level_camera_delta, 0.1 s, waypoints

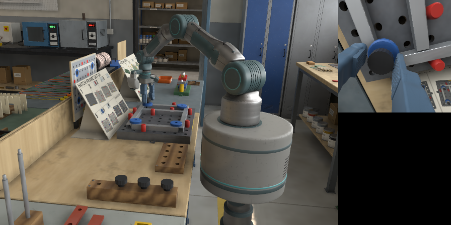R -125 501 1767, 0 100 0, -62 0 -78, 47. Base. Camera 598, 1 31 95, 100 -2 0

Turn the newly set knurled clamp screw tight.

R509500498500462500500 B501500500
